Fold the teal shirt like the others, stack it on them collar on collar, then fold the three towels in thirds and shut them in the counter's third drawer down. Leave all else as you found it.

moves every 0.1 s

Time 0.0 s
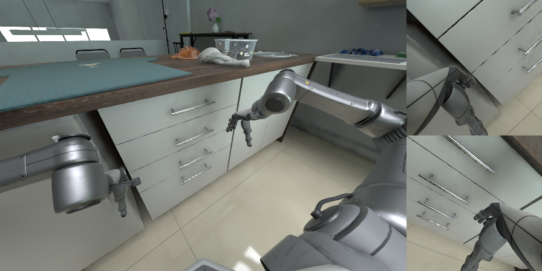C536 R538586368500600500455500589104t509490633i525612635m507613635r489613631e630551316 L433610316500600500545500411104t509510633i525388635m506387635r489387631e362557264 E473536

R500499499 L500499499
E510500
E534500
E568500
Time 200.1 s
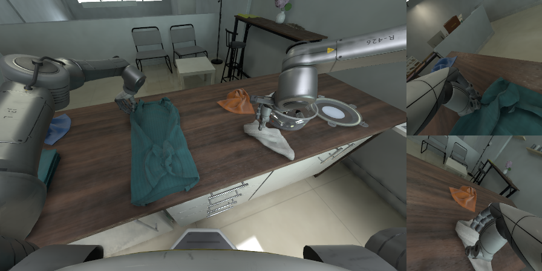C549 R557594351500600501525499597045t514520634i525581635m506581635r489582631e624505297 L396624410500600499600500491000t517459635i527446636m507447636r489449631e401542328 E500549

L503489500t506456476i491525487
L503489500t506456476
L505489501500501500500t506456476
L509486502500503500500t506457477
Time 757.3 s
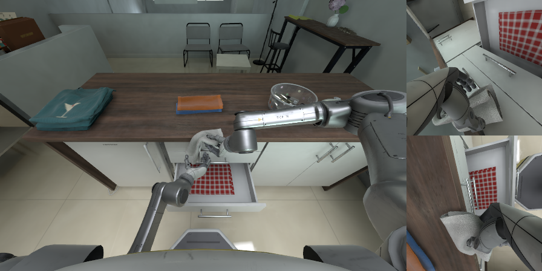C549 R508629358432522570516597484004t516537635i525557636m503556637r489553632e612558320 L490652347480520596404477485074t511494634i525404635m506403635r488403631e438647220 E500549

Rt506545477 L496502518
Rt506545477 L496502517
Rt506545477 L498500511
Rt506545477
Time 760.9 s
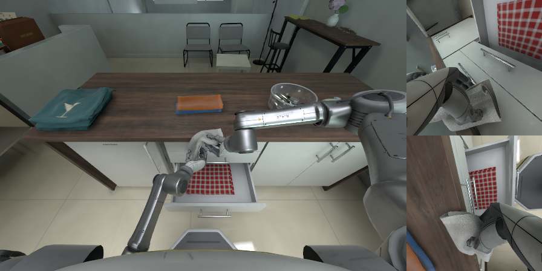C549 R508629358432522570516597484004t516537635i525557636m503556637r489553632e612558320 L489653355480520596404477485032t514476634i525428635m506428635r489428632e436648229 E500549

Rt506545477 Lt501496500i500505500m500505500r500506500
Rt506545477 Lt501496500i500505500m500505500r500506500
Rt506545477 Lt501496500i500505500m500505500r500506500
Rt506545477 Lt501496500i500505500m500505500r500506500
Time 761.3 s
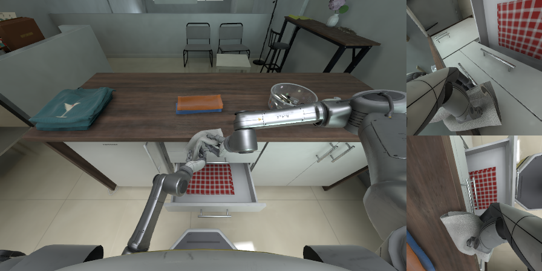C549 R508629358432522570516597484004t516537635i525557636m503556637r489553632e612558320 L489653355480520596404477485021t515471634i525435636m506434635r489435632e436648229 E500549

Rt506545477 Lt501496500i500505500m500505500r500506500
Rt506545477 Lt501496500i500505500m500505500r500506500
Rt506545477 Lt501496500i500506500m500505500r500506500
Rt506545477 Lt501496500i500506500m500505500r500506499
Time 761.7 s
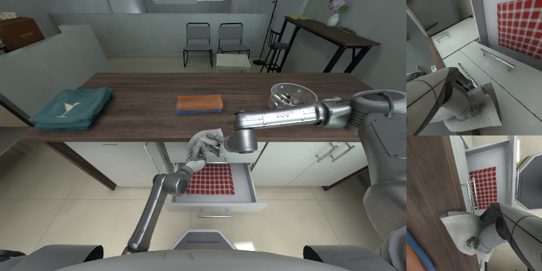C549 R508629358432522570516597484004t516537635i525557636m503556637r489553632e612558320 L489653355480520596404477485010t516467634i525441636m506440635r489443632e436648229 E500549

Rt506545477 Lt501495501i500506500m500505500r500506499
Rt506545477 Lt501495500i500507499m500506500
Rt506545477 Lt501493500m500506500
Rt506545477 Lt501494499i499504499m500502499
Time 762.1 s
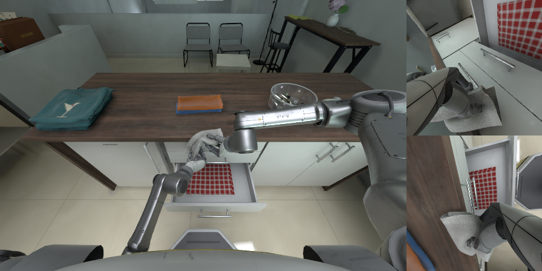C549 R508629358432522570516597484004t516537635i525557636m503556637r489553632e612558320 L489653355480520596404477485006t516467636i526446636m506445637r489448631e436648229 E500549

Rt506545477 Lt503477493i497511496m500507496
Rt506545477 Lt505461484i494519491m499512493
Rt506545477 Lt507453476i493525487m499515492
Rt506545477 Lt507453476
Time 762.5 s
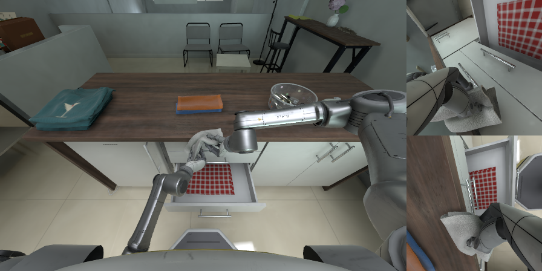C549 R508629358432522570516597484004t516537635i525557636m503556637r489553632e612558320 L489653355480520596404477485002t516464635i526447635m505445636r489448631e436648229 E500549

Rt506545477 Lt506454477
Rt506545477 Lt506455477
Rt506545477 Lt506455477
Rt506545477 Lt506455477
Rt506545477 Lt506455477
Rt506545477 L498499498500501502500t506455477
R500499498t506545477 L494496497498503507500t506455477
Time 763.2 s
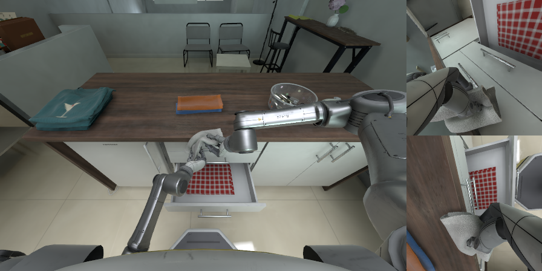C549 R508629358432522570516597484004t516537635i525557636m503556637r489553632e612558320 L489653355481520596404476485001t516463635i525446636m502446636r488449631e436648229 E500549

R500499497t506545477 L490494495496505512500t506455477
R500498497t506545477 L488493495495506514500t506455477i493525487
R500498497t506545477 L487493495496506514500t506455477e483499514
R500499497t506545477 L487492495496506514500t506455477e483499515
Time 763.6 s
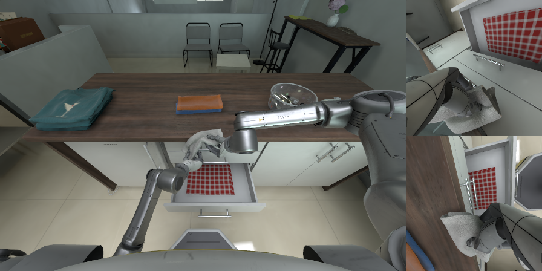C549 R508629357432522570516597484004t516537635i525557636m503556637r489553632e612558320 L485651354484522596409460494001t516463635i525446636m502446636r488449631e431648232 E500549

R500499497t506545477 L488492495495506514500t506455477e482498517
R500499497t506545477 L488492495495506514500t506456477e479497522
R500498497t506545477 L488493495496506514500t506456477e482497520
R500499497t506545477 L488493495496506514500t506456477e483496521
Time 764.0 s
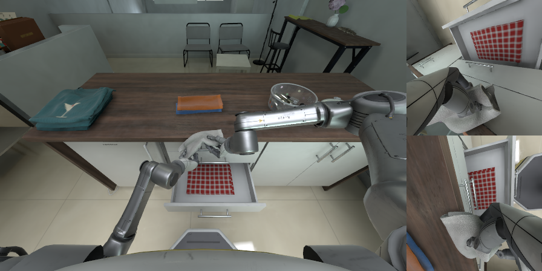C549 R508629356432522570516597484004t516537635i525557636m503556637r489553632e613558320 L480648351489525596421439507000t516463635i525446636m502446636r488449631e423647239 E500549

R500498496t506545477 L492491495496506514500t506456477e458486542
R501498496t506545477 L493490496496506514500t506456477e427467571
R501499497t506545477 L492490498497506514500t506456477e437462570
R501499497499500500500t506545477 L492490499497506514500t506456477e468473549
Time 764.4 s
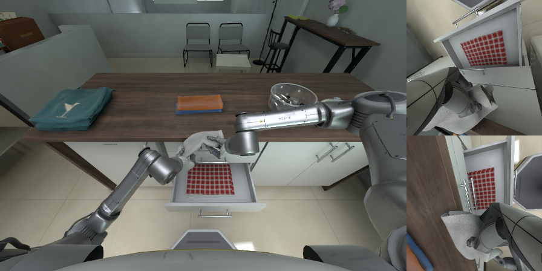C549 R509629355432522570516597484004t516537635i525557636m503556637r489553632e613558319 L477644350492527596436425516000t516463635i525446636m502446636r488449631e401637261 E500549

R502499495t506545477 L496489498497506514500t506456477e490484534
R502498494499500499500t506545477 L497488497497506514500t506456477
R502498495t506545477 L497488498497507514500t506456477
R501499496t506545477 L496488499497507514500t506456477
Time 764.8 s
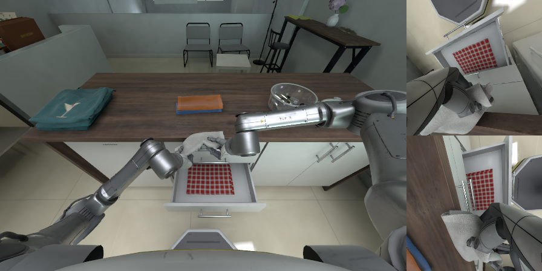C549 R509629354432524570517597483004t516537635i525557636m503556637r489553632e613557320 L475640349495530595455414524000t516462635i525446636m502446636r488449631e398631274 E500549

R501499495t506545477e497496501 L496489498497506514500t506456477
R501499495499500499500t506545477e498495502 L497489498497506514500t506456477
R501499495t506545477 L497488498497506514500t506456477e498479533
R501499496t506545477 L497488498497506514500t506456477e495472538
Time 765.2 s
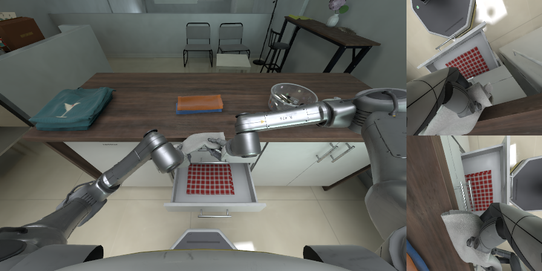C549 R510629352433525569518597482004t516537635i525557636m503556637r489552632e613556320 L474636348498532595473409530000t516462635i525446636m502446636r488449631e398624285 E500549

R501499496499500499500t506545477 L497488498498506514500t506456477e495469538
R501498496t506545477 L497488498497507514500t506456477e497468536
R501498496t506545477 L496489498497506513500t506457477e499470532
Rt506545477 L498493499498503508500t506457477e500481520
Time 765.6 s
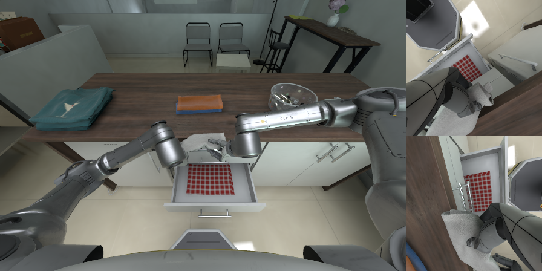C549 R510628351433527569519596481004t516537635i525557636m503556637r489552632e613556319 L472631347500536593498407536000t516462635i525446636m502446636r488449631e396611300 E500549

Rt506545477 L499497499t506457477
R500499498t506545477 Lt506457478
Rt506545477 Lt506457478
Rt506545477 Lt506457477
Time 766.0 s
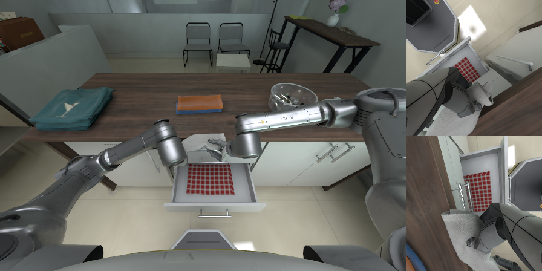C549 R510629350433527569519596481004t516537635i525557636m503556637r489552632e613556319 L472631347499536593500407536000t516462635i525446636m502446636r488449631e396610302 E500549

Rt506545477 Lt506457477
R501499498t506545477 Lt506457477
R503501490499500499500t506545477 L502500496t506457477
R506502480t506545477 L504500493t506457478e502496505
R508503475499500499500t506545477 L505499492499501500500t506457478e502492508
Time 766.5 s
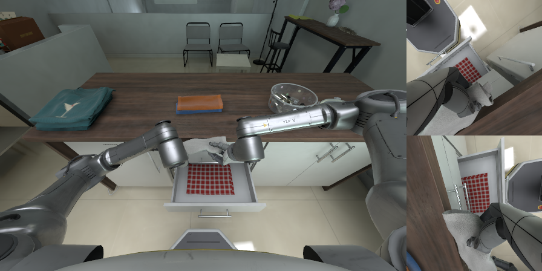C549 R512629345433528569520596480004t516537635i525557636m503556637r489553632e614557319 L474631346500537593500407537000t516462635i525446636m502446636r488449631e397609302 E500549

R508504475498500499500t506545477 L506500492498501500500t506457477e502492509
R511514481498500498500t506545477 L508511493498500500500t506457477e504492510
R513524488498500498500t506545477 L511522495498500500500t506457477e505490512
R515530493498500498500t506545477 L512528496497500500500t506457477e506488513
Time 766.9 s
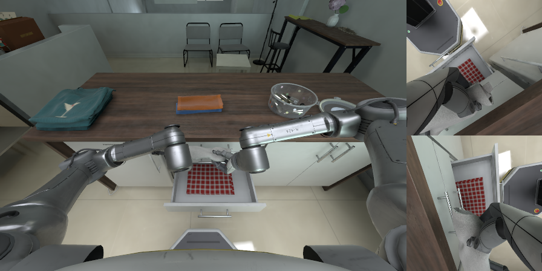C549 R516636339434531568522595478004t516537635i524557636m503556637r489552632e617561316 L478637343500539592500408539000t516462635i525446636m502446636r488449631e399606307 E500549

R516531494t506545477 L513529496497500500500t506457477e508487514
R517531493498500499500t506545477 L512530496497500500500t506457477e510488514
R517532493498501498500t506545477 L512530496496500500500t506457477e510495510
R513535495498501497500t506545477 L509533497496500499500t506457477e508506500
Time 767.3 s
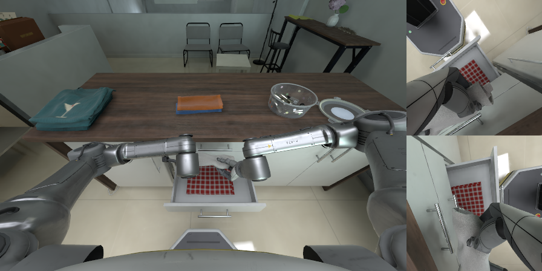C549 R521648337434533568523594476004t516537635i524557636m503556637r489552632e620568312 L483648342500542591501409542000t516462635i525446636m502446636r488449631e403602312 E500549

R509538497498500498500t506545477m503484491 L505537499496500499500t506457477e504513493
R507539498497500498500t506545477 L502539500495500500500t506457477e503515490
R507540499497500498500t506545477i495474487 L503540500495500500500t506457477e504515490
R507540499498500497500t506545477 L503540500496500499500t506457477e505514490
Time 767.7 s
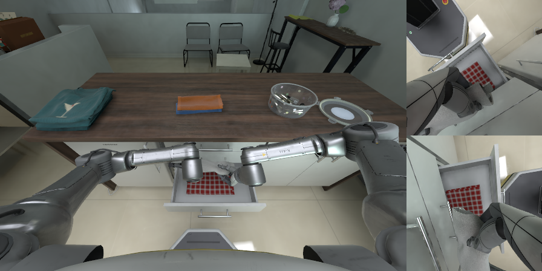C549 R524667337435538567526593473004t516537635i525557636m504556637r489553632e618577311 L486667342499548588500412548000t516462635i525446636m502446636r488448631e406608309 E500549

R507541498498500497500t506545477 L503540499496500499500t506457477
R507540498498500497500t506545477e491519499 L502539500496500500500t506457477
R507540498498500498500t506545477e490518500 L502540500496500500500t506457477
R507540499498500498500t506545477 L503540500496500500500t506457477
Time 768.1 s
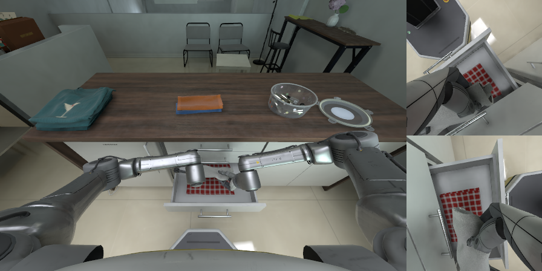C549 R526684337436541566528591470003t516537635i524557636m504556637r489553632e614585310 L488684342499553585500415553000t516462635i525445636m502446636r488448631e410614305 E500549

R507540499497500497500t506545477 L503540500496500500500t506457477
R508540499497500497500t506545477 L503539500496500499500t506457477
R507539499498500498500t506545477e486518499 L502539501496501499500t506457477
R505535505498500498500t506545477 L500534507495501500500t506457477
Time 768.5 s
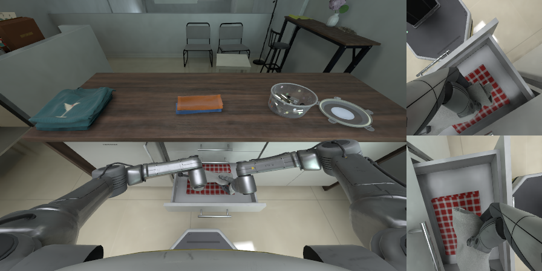C549 R528699337437544564530590468003t516537635i525558636m504556637r489553632e610594309 L490699342500557582500418557000t517462635i525445636m502446636r488448631e415620301 E500549

R503529513498500497500t506545477 L498528514495500500500t506457477
R502526518498500497500t506545477 L498526519495500499500t506457477
R502525518498500498500t506545477 L497525520495500499500t506457477
R502525518498500498500t506545477e473504512 L497524520496500500500t506457477
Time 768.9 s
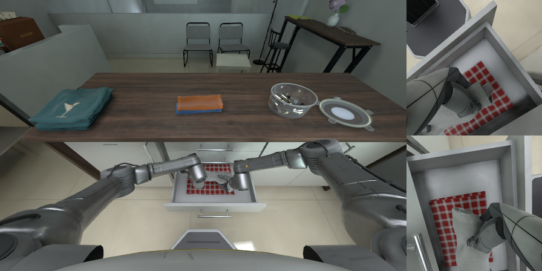C549 R528712344439548563533588465003t516537635i525558636m504557637r489553632e601598312 L490712350500563577500423563000t517461634i525445636m502446636r488448631e422622302 E500549

R502523517t506545477e470503513 L498523518496500500500t506457477
R503515512499500498500t506545477e479502509 L497515512t506457477
Rt506545477e490500505 L497505505t506457477
Rt506545477 Lt506457478
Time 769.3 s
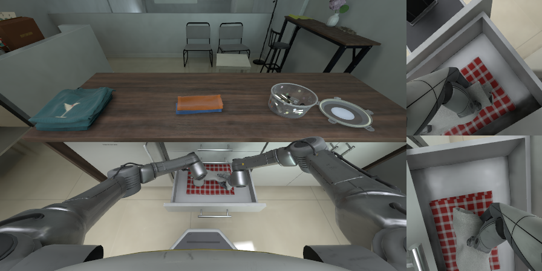C549 R528718349439550562534587464003t516538635i525558636m504557637r489553632e593599315 L490717353500566576500424566000t517461634i525445636m502446636r488448631e427623302 E500549

R502499498t506545477 Lt506457478
Rt506545477 Lt506457478
R502500499t506545477 L497500501t506457478
R503504501t506545477 L500504502t506457478
R503509502t506545477 L502509504501499500500t506457478
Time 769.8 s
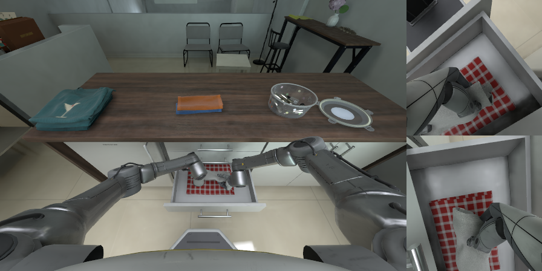C549 R528718349439550562534587464003t516538635i525558636m504557637r489553632e592599315 L490718354500566576500424566000t517461635i525445636m502446636r488448631e428623302 E500549

R503512503t506545477 L504512505502499500500t506457478
R503512503t506545477 L504513504502500500500t506457477
R500510500t506545477 L502511500t506457477
R498508495499500499500t506544477 L498508496t506457477
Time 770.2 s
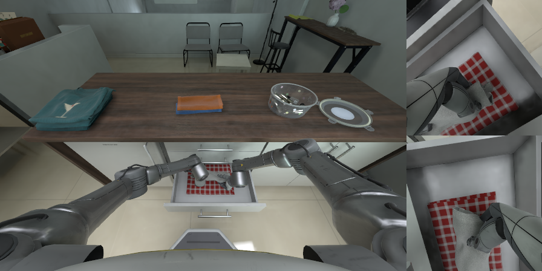C549 R529724350439550562534587464003t516538635i525558637m504557637r489553632e589602315 L492724355499564577500423564000t517461634i525445636m502446636r488449631e433624301 E500549

R496507493t506544477 L497507493499500499500t506457477
R496507493499500499500t506544477 L496507493498500499500t506457477
R496508493t506544477 L496508493498500500500t506457477
R497507493499500498500t506544477 L496508493t506457477
